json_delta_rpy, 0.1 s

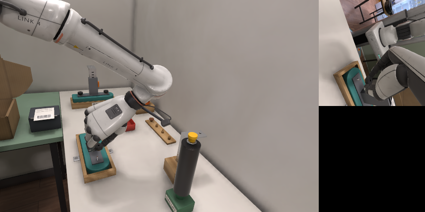R 497 -26 103, -2 51 -86, -100 -4 -1, 11, tips 22 43 177, 22 87 178, 9 64 89, -14 61 80, -31 59 72. Base. Camera 252 -506 494, 68 62 -40, 70 -71 10

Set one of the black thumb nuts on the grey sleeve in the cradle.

{"arm": {"position": {"x": -0.6, "y": 0.3, "z": -6.8}, "rotation": {"roll": 0.0, "pitch": 0.1, "yaw": -0.3}, "grip": 0.00}}
